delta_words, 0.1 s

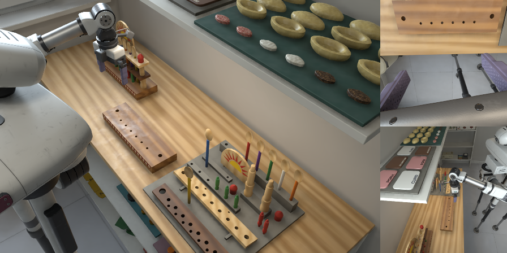R -272 750 1058, 0 100 0, 76 0 -65, 110. Base. Camera 1101, 0 69 72, 100 0 0

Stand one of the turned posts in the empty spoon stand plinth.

R left 1 up 1 near 1 tipaway 0 B534495500
